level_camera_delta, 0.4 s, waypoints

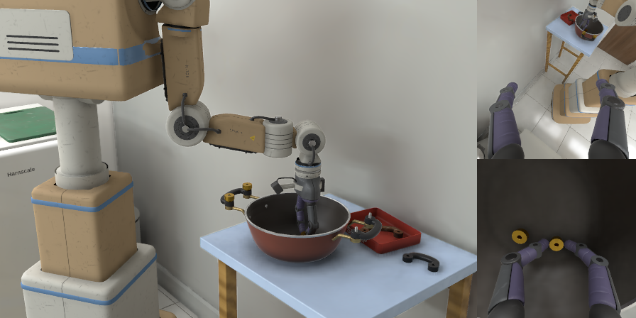R 154 638 1275, 0 100 0, -23 0 97, 25, tips 0 -21 146, 0 21 147. L -359 330 1725, 67 66 -33, -28 -19 -94, 126, tips 0 75 146, 0 -74 147. Base. Camera 1459, 0 33 94, 100 1 0

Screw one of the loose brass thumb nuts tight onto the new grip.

R500498500500500500480t500508497i500488496 L500500500 B500500500
